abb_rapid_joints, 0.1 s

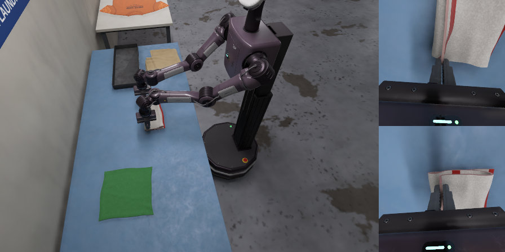R joints 47 -11 -8 42 42 -86 -120, 657 -132 38, 5 0 -100, -100 -2 -5, 4. L joints 48 -13 -10 41 43 -87 67, 656 107 46, 5 1 -100, -100 -6 -5, 3. Torso joints 757. Base. Camera 576 941 1105, -13 -59 -80, -98 21 0
T_ROB_R: MoveAbsJ [47.0,-11.3,-8.1,42.1,42.4,-85.9,-119.9], vmax, fine, tool0;
T_ROB_R: g_MoveTo 4.2;
T_ROB_L: MoveAbsJ [47.9,-13.1,-10.1,41.3,43.2,-86.6,66.6], vmax, fine, tool0;
T_ROB_L: g_MoveTo 2.6;
Set_torso [756.5];
Set_base [0.0,0.0,0.0];

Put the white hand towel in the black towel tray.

T_ROB_R: MoveAbsJ [47.2,-11.3,-7.9,41.7,42.1,-85.7,-119.8], vmax, fine, tool0;
T_ROB_R: g_MoveTo 6.0;
T_ROB_L: MoveAbsJ [47.7,-13.0,-10.3,41.6,43.4,-86.9,66.4], vmax, fine, tool0;
T_ROB_L: g_MoveTo 0.0;
